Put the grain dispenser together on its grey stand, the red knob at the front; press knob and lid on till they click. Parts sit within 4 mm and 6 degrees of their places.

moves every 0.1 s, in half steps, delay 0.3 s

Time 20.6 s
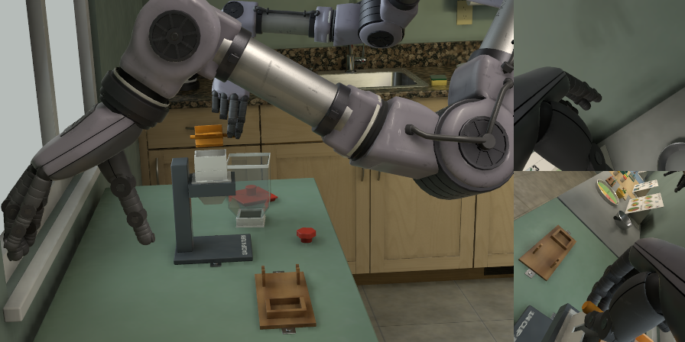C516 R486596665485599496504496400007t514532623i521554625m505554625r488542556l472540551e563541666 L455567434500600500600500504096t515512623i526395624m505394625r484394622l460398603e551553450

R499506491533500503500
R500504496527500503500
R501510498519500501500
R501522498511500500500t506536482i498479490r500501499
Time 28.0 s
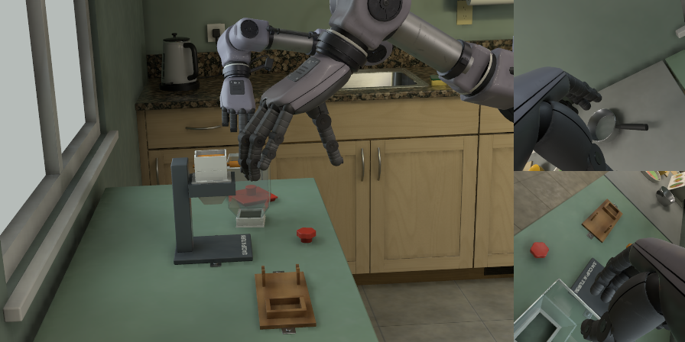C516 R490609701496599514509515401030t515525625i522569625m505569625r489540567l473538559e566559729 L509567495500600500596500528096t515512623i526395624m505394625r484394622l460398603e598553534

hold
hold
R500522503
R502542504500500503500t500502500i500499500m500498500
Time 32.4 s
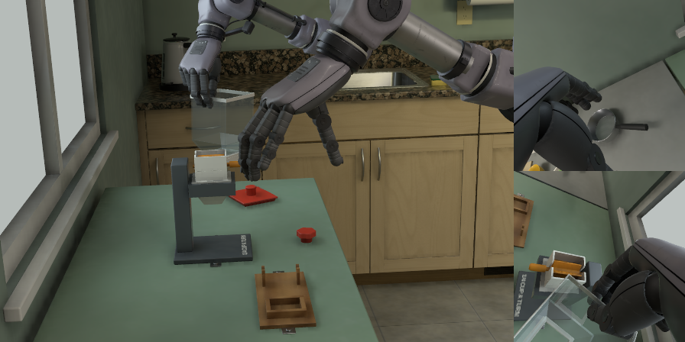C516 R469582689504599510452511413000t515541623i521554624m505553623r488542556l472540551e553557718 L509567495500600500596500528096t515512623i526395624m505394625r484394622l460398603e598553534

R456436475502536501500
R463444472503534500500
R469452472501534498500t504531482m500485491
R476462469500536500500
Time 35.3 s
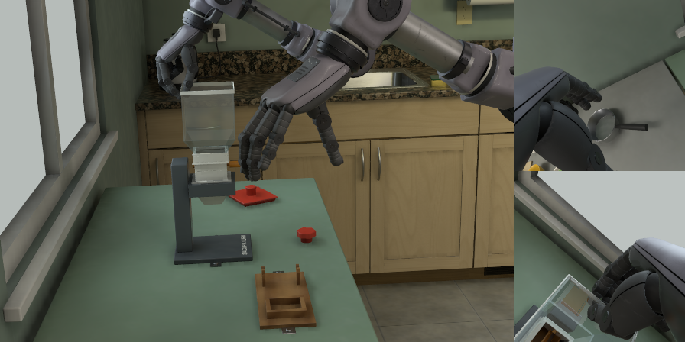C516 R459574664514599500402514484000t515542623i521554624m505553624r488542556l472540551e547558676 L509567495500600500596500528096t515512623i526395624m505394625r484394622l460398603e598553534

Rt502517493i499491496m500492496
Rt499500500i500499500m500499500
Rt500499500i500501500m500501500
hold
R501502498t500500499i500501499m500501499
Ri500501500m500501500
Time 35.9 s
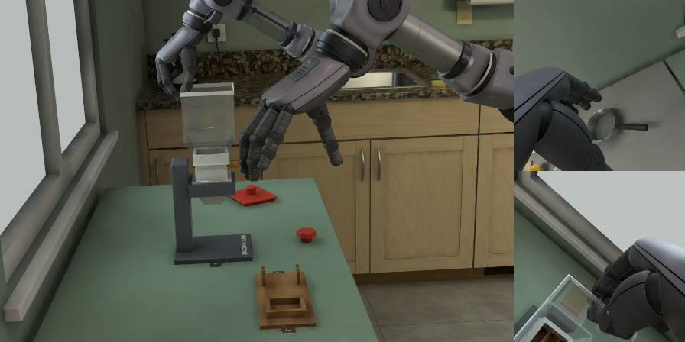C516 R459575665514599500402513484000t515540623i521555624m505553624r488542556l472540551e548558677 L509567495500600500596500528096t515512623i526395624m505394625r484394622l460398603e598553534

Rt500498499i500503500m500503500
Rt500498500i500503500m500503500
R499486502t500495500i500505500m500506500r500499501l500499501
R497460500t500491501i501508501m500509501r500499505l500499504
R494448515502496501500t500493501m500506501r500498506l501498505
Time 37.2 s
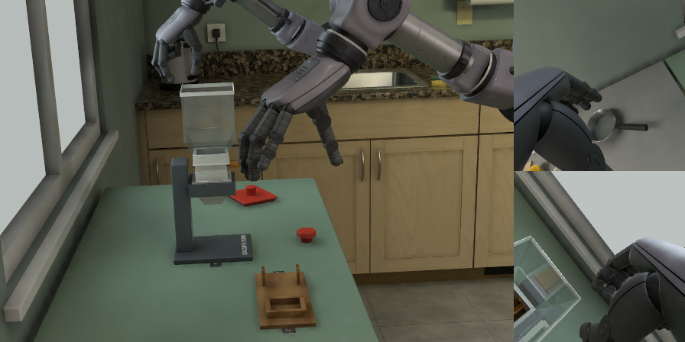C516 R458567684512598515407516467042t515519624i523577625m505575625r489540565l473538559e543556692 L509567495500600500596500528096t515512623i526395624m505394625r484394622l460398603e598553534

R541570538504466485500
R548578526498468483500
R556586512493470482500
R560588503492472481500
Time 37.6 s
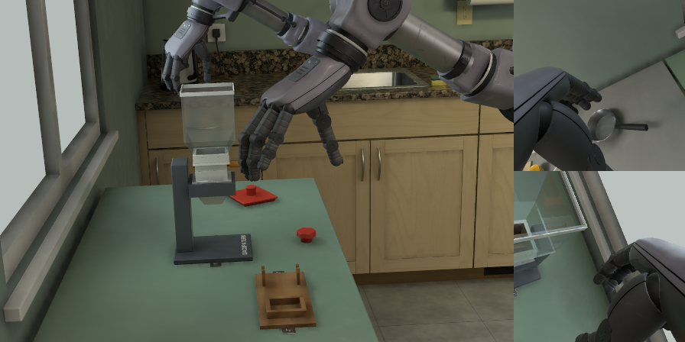C516 R462575700511596527418524448061t515509624i524586625m505585625r489540566l473538560e548557710 L509567495500600500596500528096t515512623i526395624m505394625r484394622l460398603e598553534

R564590498490472480500
R566588492486474482500
R569586484483476482500
R572582477483480482500
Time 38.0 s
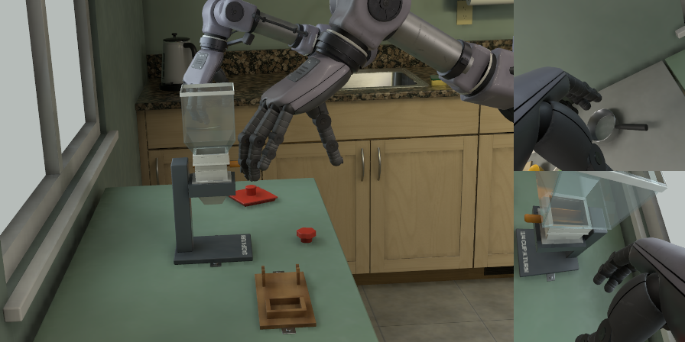C516 R474595705517594528439532428062t515508624i524586625m505585625r489540566l473538560e557559718 L509567495500600500596500528096t515512623i526395624m505394625r484394622l460398603e598553534

R572576471484482485500
R573576470482484487500
R575574466480484487500
R574570461478486489500
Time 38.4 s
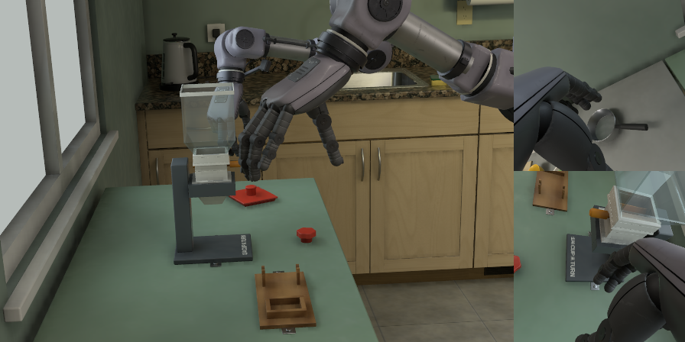C516 R490613701525594522457531415062t515508624i524586625m505585625r489540566l473538560e565563720 L509567495500600500596500528096t515512623i526395624m505394625r484394622l460398603e598553534

R575564454479486492500
R566556445478486499500
R558548433475486506500
R545538436477488510500
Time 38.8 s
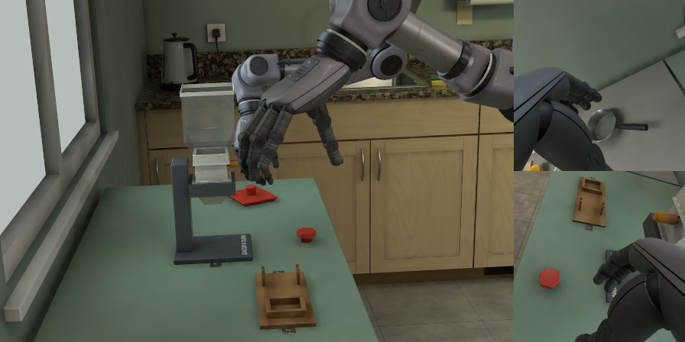C516 R506629694532594512471522407062t515508624i524586625m505585625r489540566l473538560e574566718 L509567495500600500596500528096t515512623i526395624m505394625r484394622l460398603e598553534

R527524450484490511500
R512512471491494508500
R504504488495496504500
hold
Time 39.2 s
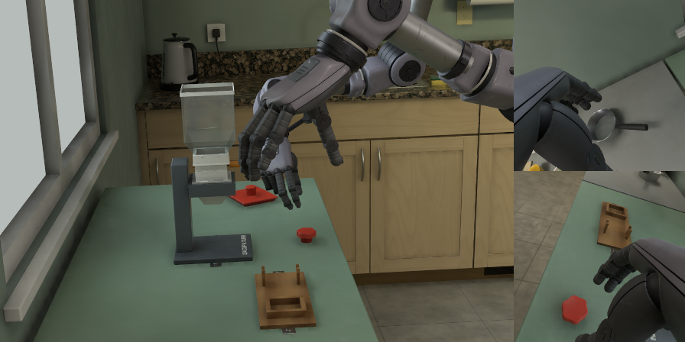C516 R518639682530595500480507402062t515508624i524586625m505585625r489540566l473538560e583570713 L509567495500600500596500528096t515512623i526395624m505394625r484394622l460398603e598553534

hold
hold
R503520500500502500500
R504540498t500502500i500498500m500498500
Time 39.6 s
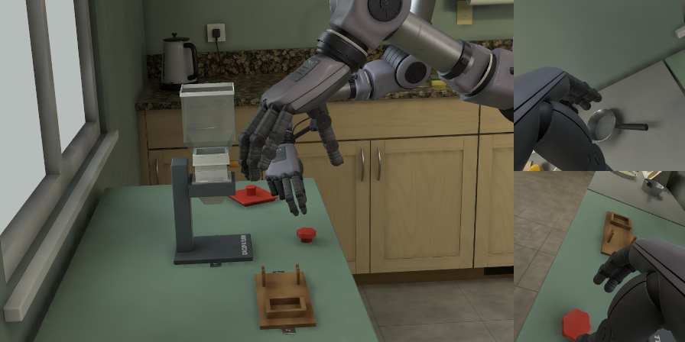C516 R520642676526597496484500401062t515508624i524586625m505585625r489540566l473538560e585571711 L509567495500600500596500528096t515512623i526395624m505394625r484394622l460398603e598553534

R507548498t500506500i500497500
R506546499t500502500i500498500m500499500
R504538501t500504500i500496500m500497500
R504534498t501507500i500496500m500496500
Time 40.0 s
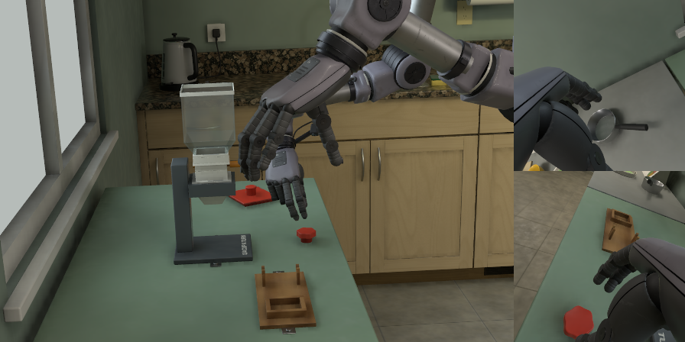C516 R521644676526596496483500401062t515508624i524586625m505585625r489540566l473538560e584571709 L509567495500600500596500528096t515512623i526395624m505394625r484394622l460398603e598553534

R504528498t502522497i499489499m500490498r500501498l500500498
R504522498t500499500i500499500m500499500r500500501l500500499
R502512501t499493501m500501501r500500501l500500501
R502506501t499488501l500500501
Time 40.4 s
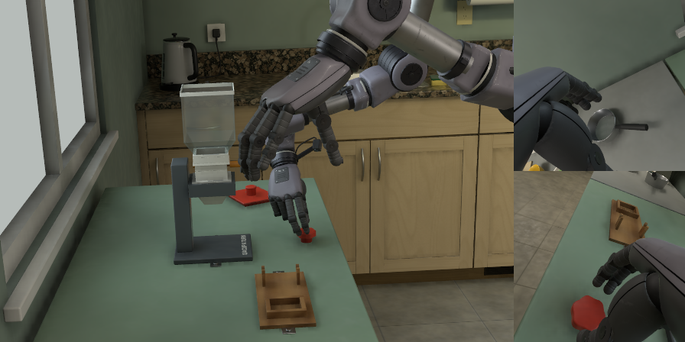C516 R522654676526596495483500401054t515513624i524581625m505582625r489540566l473538560e581571706 L509567495500600500596500528096t515512623i526395624m505394625r484394622l460398603e598553534

Rt500496500
Rt500503500i500498500m500498500
Rt500508500i499495500m500495500
Rt500510500i499492500m500492500
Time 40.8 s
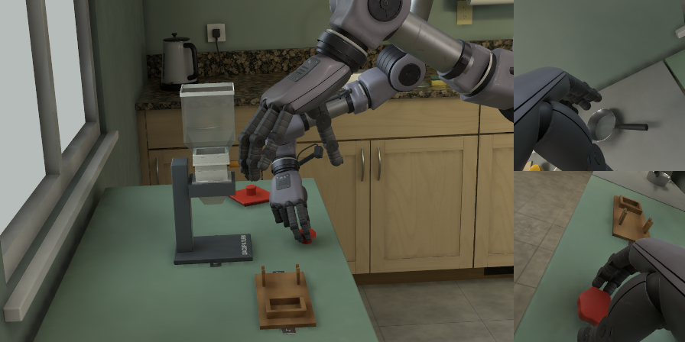C516 R522658676526597495483500401050t515515624i523579625m505579625r489540566l473538559e580571705 L509567495500600500596500528096t515512623i526395624m505394625r484394622l460398603e598553534

Rt500511500i499490500m500490500
Rt500509500i499490500
Rt501513497i500495499m500494498r500500499l500500499
Rt503529490i499489496m500488494r500500497l500500497
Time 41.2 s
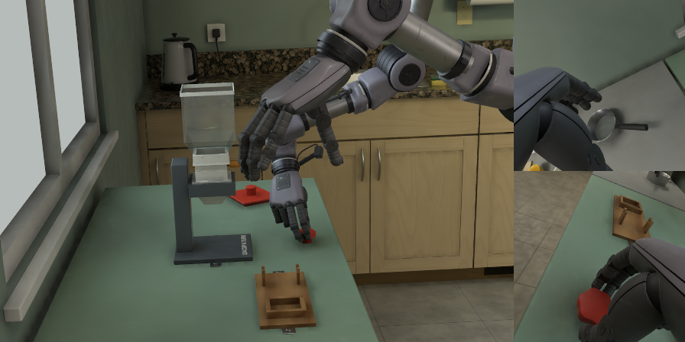C516 R522658676526597496483500401039t515521624i523574625m505574625r489540566l473538559e580571705 L509567495500600500596500528096t515512623i526395624m505394625r484394622l460398603e598553534

Rt505540483i499483494m500483492
Rt504538484i499481494r500500497l500500498
Rt504538484i498478494m500478492r500500497l500500498
Rl500500498
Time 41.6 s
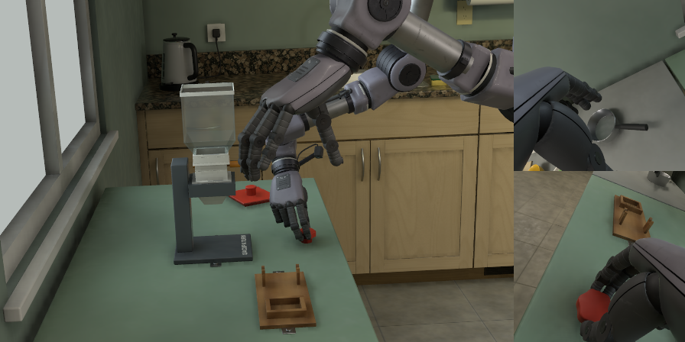C516 R522658676526597496483500401034t515524624i523572625m505572625r489540564l473538557e580571705 L509567495500600500596500528096t515512623i526395624m505394625r484394622l460398603e598553534

Rr500500497l500500498
hold
R500494500r500501497l500501498
R500472500
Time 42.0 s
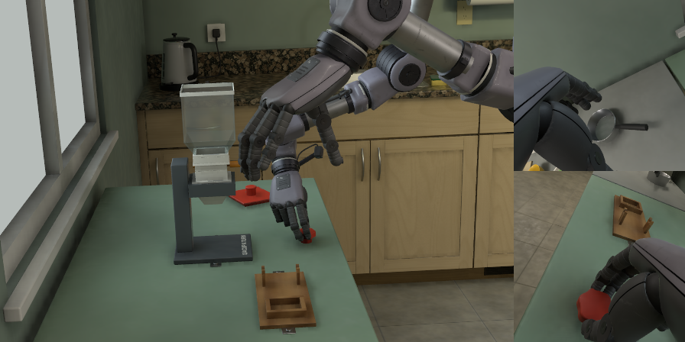C516 R522658676526597496483500401033t514524624i523572625m505572625r489540561l473538555e580571705 L509567495500600500596500528096t515512623i526395624m505394625r484394622l460398603e598553534

R500446500500500503500
R496430499502500514500r500501499l500501498
R492428497502498524500
R490444493502496531500
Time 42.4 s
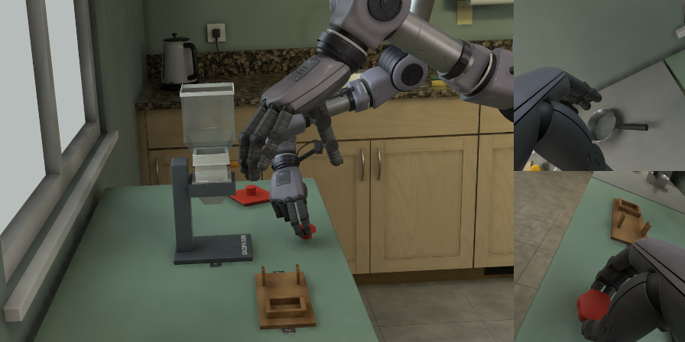C516 R522654676525597496483500401033t514524624i523572625m505572625r488541557l473538553e582572706 L509567495500600500596500528096t515512623i526395624m505394625r484394622l460398603e598553534

R489462492501496536500t506539484r500501499l500501500
R489474492501496536500
R489476492502496537500
R487476490503496540500
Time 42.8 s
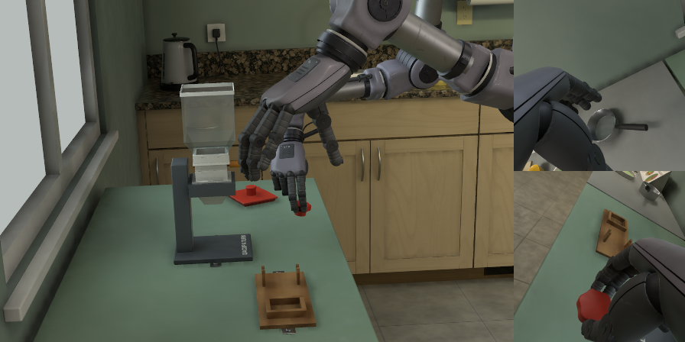C516 R520640675507600498485499401033t514524624i523572625m505572625r488542557l472539551e593571711 L509567495500600500596500528096t515512623i526395624m505394625r484394622l460398603e598553534

R487476490501496538500
R488476493501496538500
R488476493504496538500
R489478492504496538500
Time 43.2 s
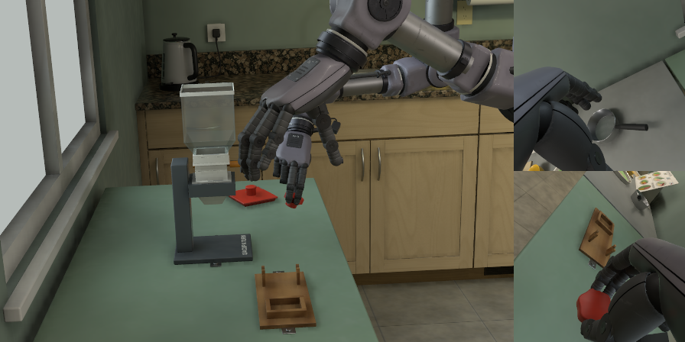C516 R516635673479598499489496401033t515524624i523572625m505572625r488543556l472540551e602571712 L509567495500600500596500528096t515512623i526395624m505394625r484394622l460398603e598553534

R486478492501496538500
R486478495501496538500
R488478493502496537500
R487480490502498537500
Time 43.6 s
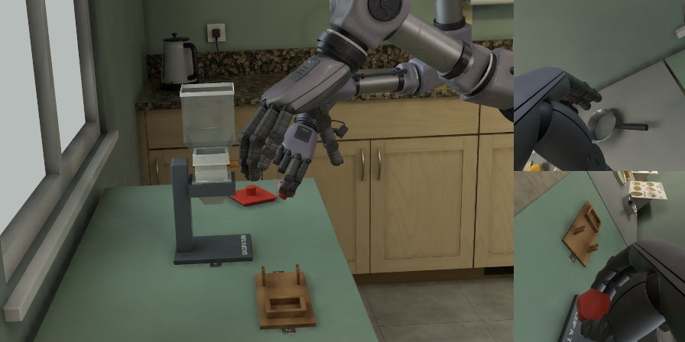C516 R512629671452588499493496400033t515524624i523572625m505572625r488543556l472540551e611570711 L509567495500600500596500528096t515512623i526395624m505394625r484394622l460398603e598553534

R486480492504498538500
R486478492504496538500
R486478492501496538500
R485480494501496538500
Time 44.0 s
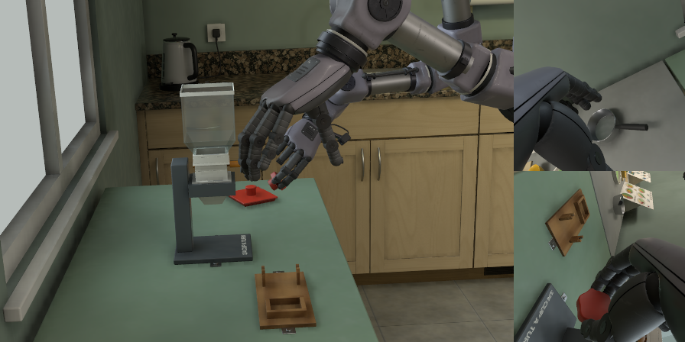C516 R508624670430571499497496400033t515524624i523572625m505572625r488543556l472540551e617569710 L509567495500600500596500528096t515512623i526395624m505394625r484394622l460398603e598553534

R486482495504496538500
R485482494504494535500
R485482494502496534500
R488486496501496528500
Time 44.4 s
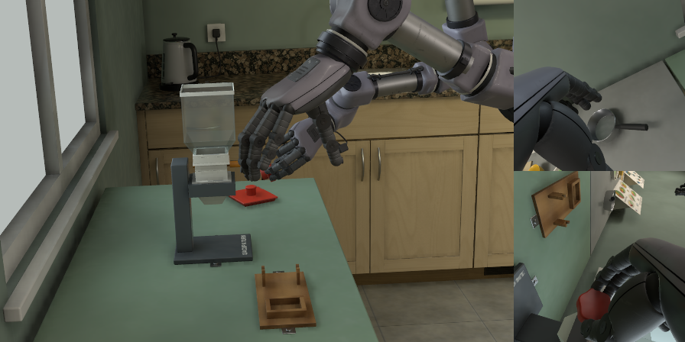C516 R505619668413549498501497400033t515524624i523572625m505571625r488543556l472540551e620568709 L509567495500600500596500528096t515512623i526395624m505394625r484394622l460398603e598553534

R492490497501496518500
R496494499501498508500
R498498499500500503500
hold
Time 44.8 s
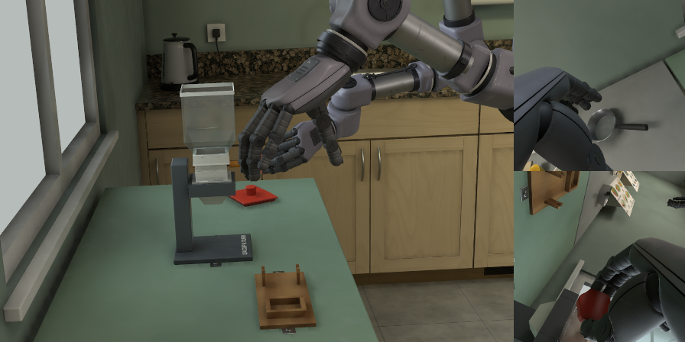C516 R502615667404528496504499400033t515524624i523572625m505571625r488543556l472540551e619568714 L509567495500600500596500528096t515512623i526395624m505394625r484394622l460398603e598553534

hold
R487500500
R477500500501500498500
R476500499
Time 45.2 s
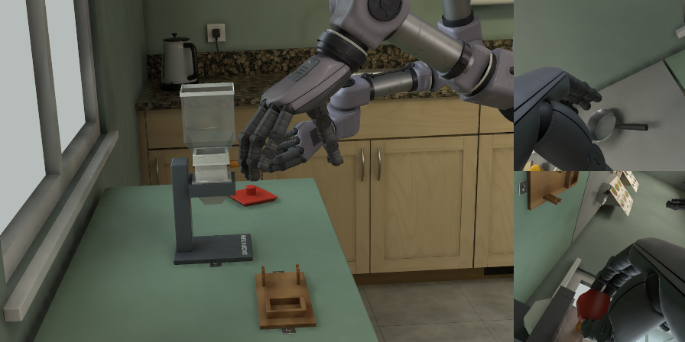C516 R501614667403526496504500400033t515524624i523572625m505571625r488543556l472540551e618567715 L509567495500600500596500528096t515512623i526395624m505394625r484394622l460398603e598553534

R480500497501500498500
R481500498
R482500501
R484502501
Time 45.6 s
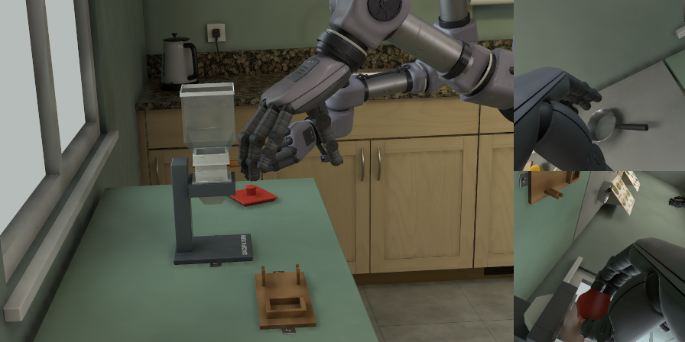C516 R498614667404526496504500400033t515524624i523572625m505571625r488543556l472540551e615568714 L509567495500600500596500528096t515512623i526395624m505394625r484394622l460398603e598553534

R486500499
hold
R497500500
hold
